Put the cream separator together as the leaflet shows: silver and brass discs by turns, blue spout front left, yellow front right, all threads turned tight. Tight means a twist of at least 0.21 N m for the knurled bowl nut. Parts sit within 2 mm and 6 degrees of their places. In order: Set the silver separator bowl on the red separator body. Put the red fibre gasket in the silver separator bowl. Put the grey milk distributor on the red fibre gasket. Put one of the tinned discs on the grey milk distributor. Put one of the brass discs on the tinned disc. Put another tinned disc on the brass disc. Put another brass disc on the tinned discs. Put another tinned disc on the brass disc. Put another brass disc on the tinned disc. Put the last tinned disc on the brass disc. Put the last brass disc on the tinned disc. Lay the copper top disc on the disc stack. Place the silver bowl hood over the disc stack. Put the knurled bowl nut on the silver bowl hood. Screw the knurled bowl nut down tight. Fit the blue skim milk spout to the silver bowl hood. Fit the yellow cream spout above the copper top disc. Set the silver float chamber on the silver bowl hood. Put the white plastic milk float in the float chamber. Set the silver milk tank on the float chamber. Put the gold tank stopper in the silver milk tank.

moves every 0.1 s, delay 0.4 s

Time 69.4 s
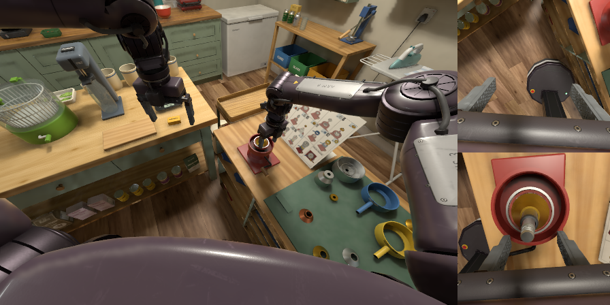C554 R548640360500600500588500547067e582541299 L459584340500600500599500488110e407504285

R528508454e534502471
R528509453e530503470
R528509453e532509464
R528509454e532517459
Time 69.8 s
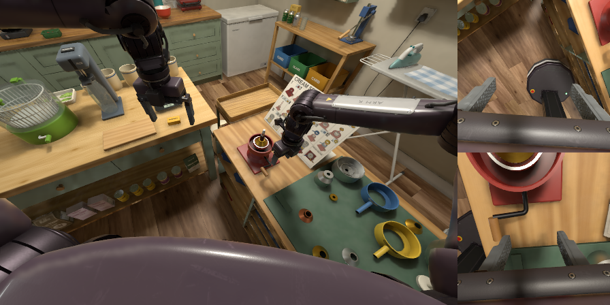C554 R560644340500600501589500547067e602541288 L459584340500600500599500488110e407504285

R528509454e529520455
R529509453
R529509454
R528509454
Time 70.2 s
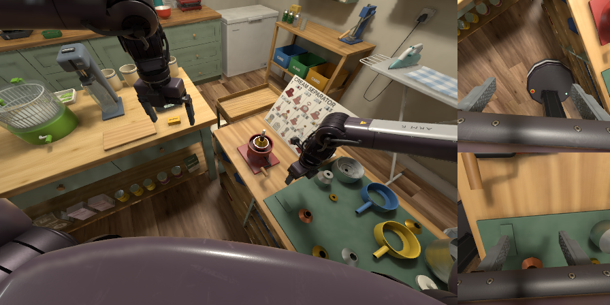C554 R572649320500600501588500547072e618543273 L459584340500600500599500488110e407504286

R528509454
R528509454
R527509454
R527509454e495505441
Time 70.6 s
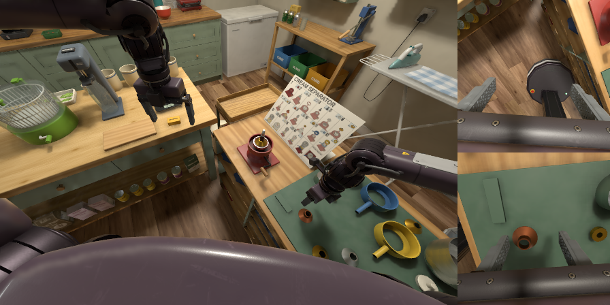C554 R585653300500600501588500547072e629550251 L459584340500600500599500488110e407504286

R528508454e489498444
R528508454e484496446
R525507459
R519506467
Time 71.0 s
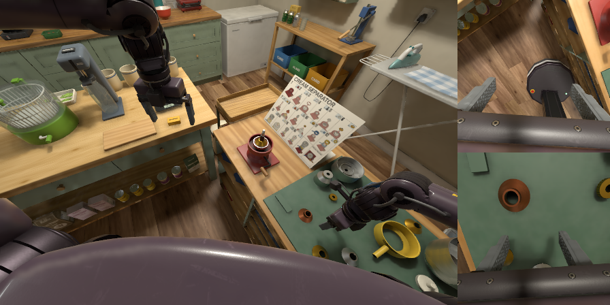C554 R597657280500600500588500547072e632555223 L459584340500600500599500488110e407504286

R512504479
R505501491
hold
hold
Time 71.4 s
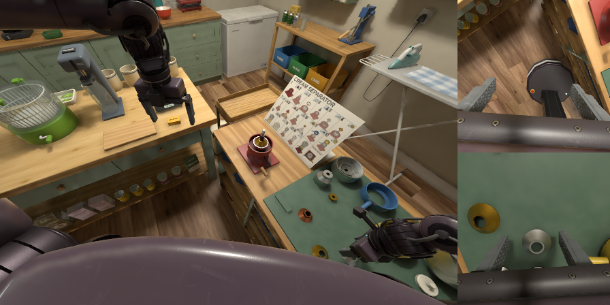C554 R610661261500600500588500547072e625553198 L459584341500600500599500488110e407504287

hold
hold
R498500499
R497500500
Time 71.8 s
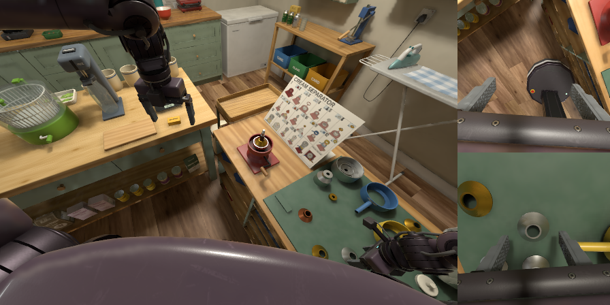C554 R613662255500600500588500547072e623552193 L459584341500600500599500488110e407504287

hold
hold
hold
R499505499
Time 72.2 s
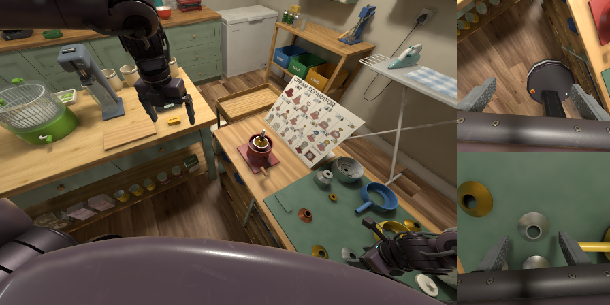C554 R613662255500600500589500547072e623552193 L459584341500600500599500488110e407504287

R499512499
R499515499
R499515500
R500512499
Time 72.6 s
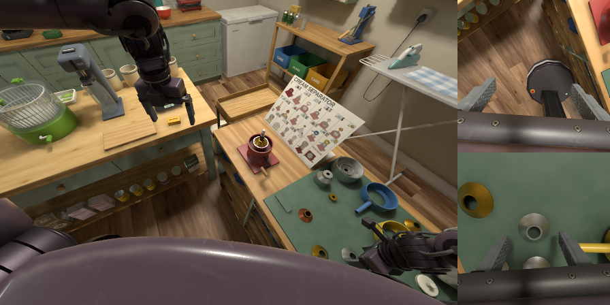C554 R613663256500600500589500547072e623552194 L459584341500600500599500488110e407504287

R499508499e505497512
R499505499e506496510
R499503499e503498507
Re503497507
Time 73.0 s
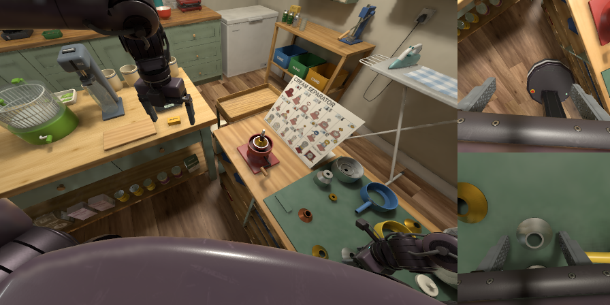C554 R613670256500600500588500547072e625553198 L459584341500600500599500488110e407504287

R499500500
R498500500
R499500499
R499500499
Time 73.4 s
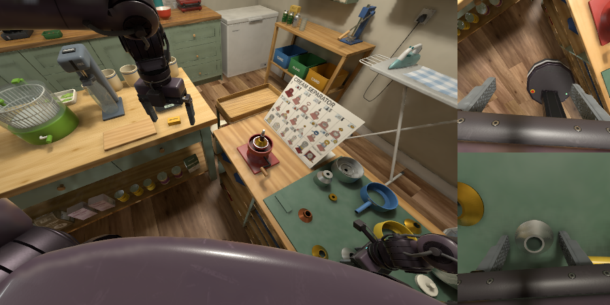C554 R613672255500600500589500546072e627552202 L459584341500600500599500488110e407504287

hold
hold
R499500499500500500475
hold
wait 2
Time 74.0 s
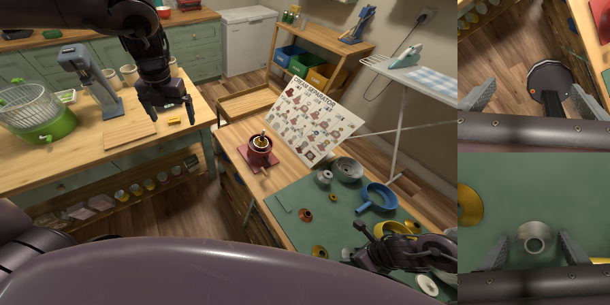C554 R613672256500600500589500547072e627551203 L459584341500600500599500488110e407504287

hold
hold
hold
hold
R498490502
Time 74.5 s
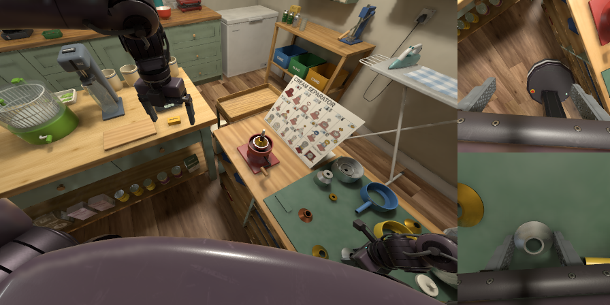C554 R613672256500600500588500547057e628551203 L459584341500600500599500488110e407504287

R495481507
R487479519
R479481530
R475482538
R474482540
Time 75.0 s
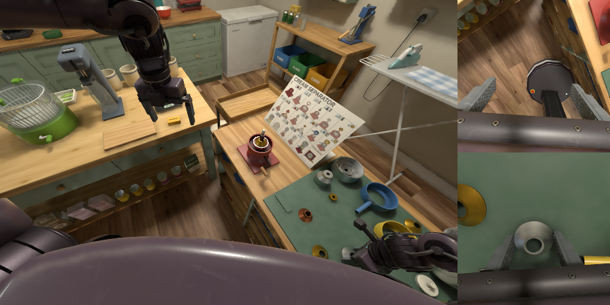C554 R612669256500600500589500547057e627550202 L459584341500600500599500488110e407504287

R474481540
R474481540
R473481539
R473481540
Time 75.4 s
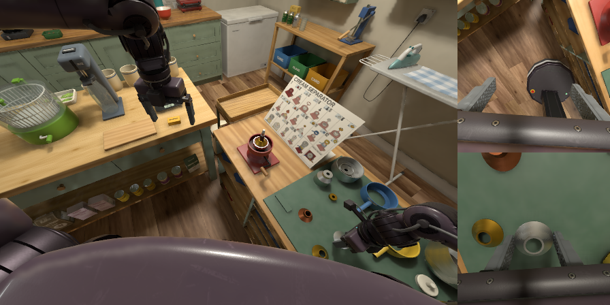C554 R603661271500600500589500546057e630552211 L459584341500600500599500488110e407504287

R474481540e494497554
R474482540
R474482540
R473481540
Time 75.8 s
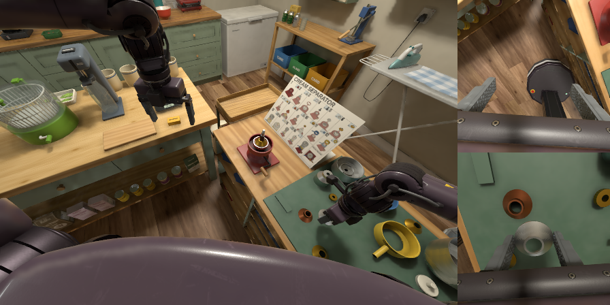C554 R592653288500600500589500547057e632555231 L459584340500600500599500488110e407504286

R473481540e480485548 Le503500502
R473481539e476475546
R474481540e473472542
R474481539e469477539
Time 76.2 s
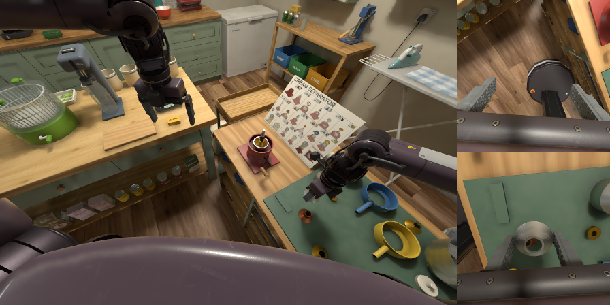C554 R581645306500600500589500546057e629553253 L459584340500600500599500488110e407504286

R474481540e467478535
R475481540e464482533
R475481540
R474481539
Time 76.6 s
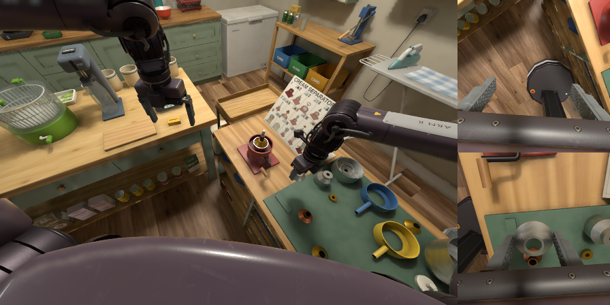C554 R569638325500600500589500546057e619545272 L459585340500600500599500488110e407504286

R474482538e457488526
R474482539e452486524
R475483540e449495523
R476488539e447503521
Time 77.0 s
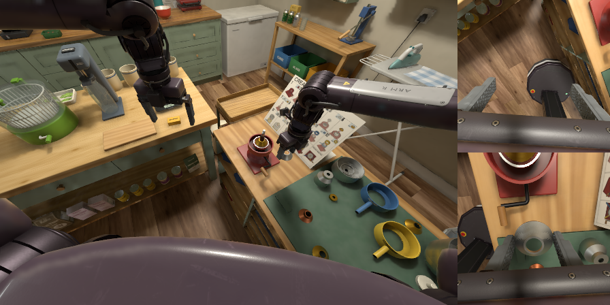C554 R558629343500600500589500547057e604537286 L459584340500600500599500488110e407504286

R479495532
R485499524
R493500512
R499499502
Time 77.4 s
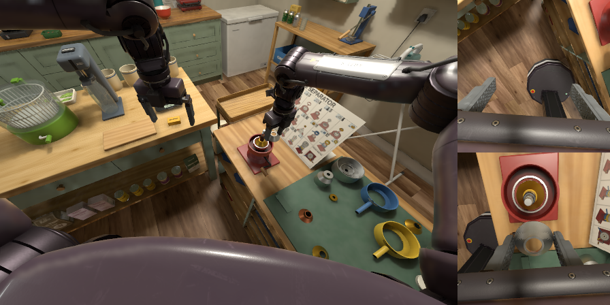C554 R546622361500600500589500547057e585532297 L459584340500600500599500488110e407504286

hold
hold
hold
hold
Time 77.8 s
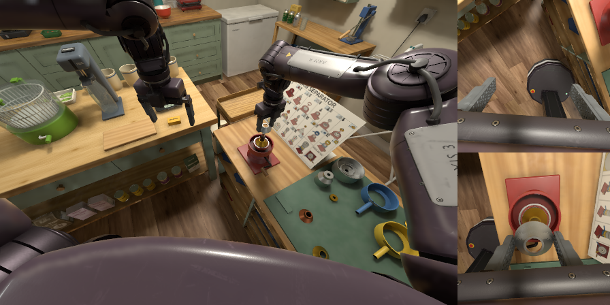C554 R541622370500600500588500547057e569535301 L459584340500600500599500488110e407504285

R501500498
R502500497
R503500497
hold
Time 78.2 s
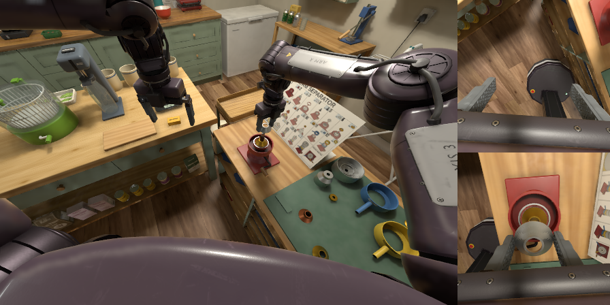C554 R541622370500600500588500547057e569535302 L459584340500600500599500488110e407504285

hold
hold
R500503498
R500509498
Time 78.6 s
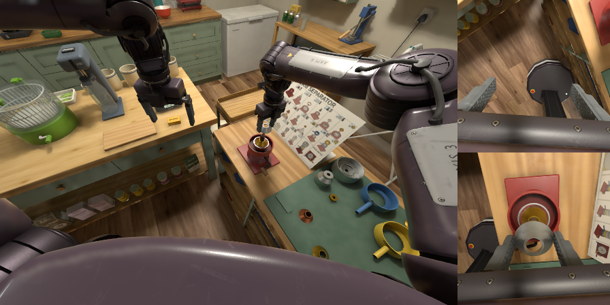C554 R541622370500600500589500547057e569535301 L459584340500600500599500488110e407504285

R501520498
R501529499
R501526499
R501519498
R501515498
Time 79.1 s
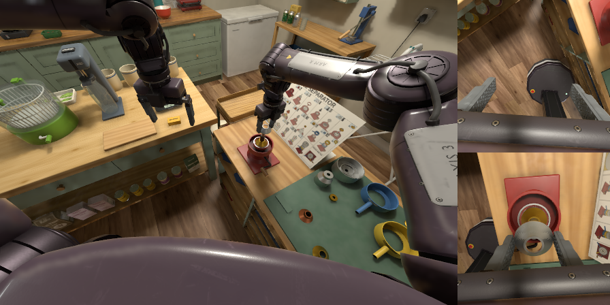C554 R541624370500600500588500547057e569536302 L459584340500600500599500488110e407504285

R501515497
R501514498
R501514498
R501511498
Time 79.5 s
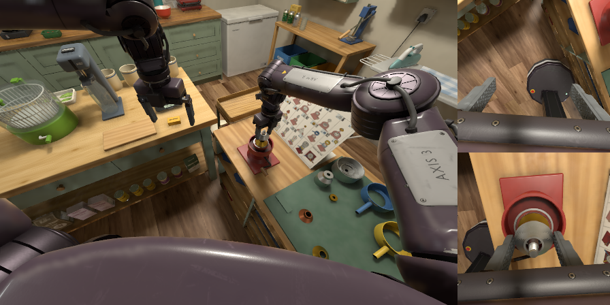C554 R541635370500600500588500547057e568543303 L459584340500600500599500488110e407504285

R501507498
R500504498
R500502498
hold
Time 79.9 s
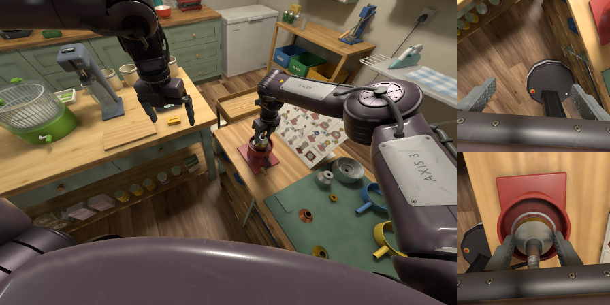C554 R541642370500600500589500547057e568547303 L459584340500600500599500488110e407504285

hold
R501500498500500500510
hold
hold
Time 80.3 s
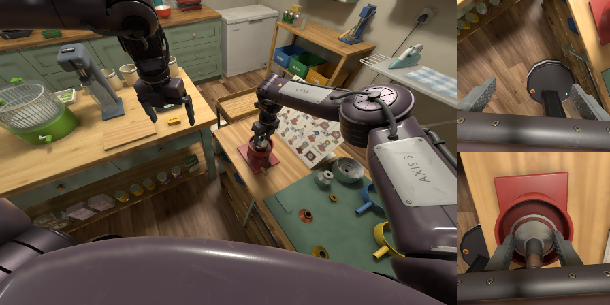C554 R541644370500600500589500547057e567549304 L459584340500600500599500488110e407504285

hold
hold
hold
R502493496
R502483495
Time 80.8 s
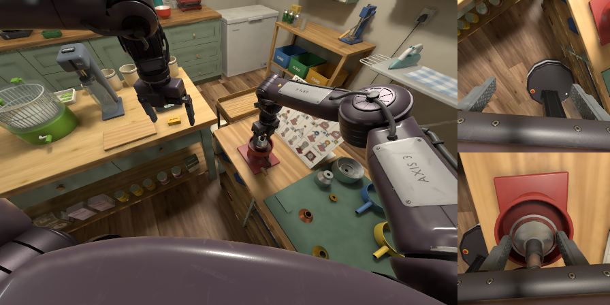C554 R541645370500600500588500547067e567549304 L459584340500600500599500488110e407504285

R506483487
R511492474e529487493
R516501463e538490489
R519506454e543495485
